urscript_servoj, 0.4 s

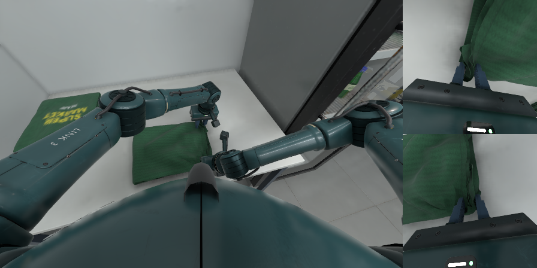R joints 73 28 -117 119 -159 63 104, 384 -31 823, 49 26 -83, 24 -96 -16, 26. L joints 75 -8 -103 39 76 -74 66, 572 5 819, 13 18 -98, -24 96 14, 23. Torso joints 430. Base. Head 0 52. Camera 103 0 1351, 62 0 -79, 0 -100 0
servoj([1.2675, 0.4913, -2.0342, 2.0742, -2.7677, 1.1023, 1.8179]) # right
rq_move(196) # right
servoj([1.3004, -0.1346, -1.8041, 0.6774, 1.3254, -1.2931, 1.1511]) # left
rq_move(203) # left
set_torso([0.430])
set_base([0.000, 0.000, 0.0000])
set_head([-0.0007, 0.9084])

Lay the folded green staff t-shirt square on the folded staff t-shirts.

servoj([1.2674, 0.4625, -2.0244, 2.0632, -2.7369, 1.1213, 1.8098]) # right
rq_move(235) # right
servoj([1.3072, -0.0879, -1.8040, 0.7464, 1.3260, -1.2905, 1.1709]) # left
rq_move(238) # left
set_head([-0.0007, 0.9071])
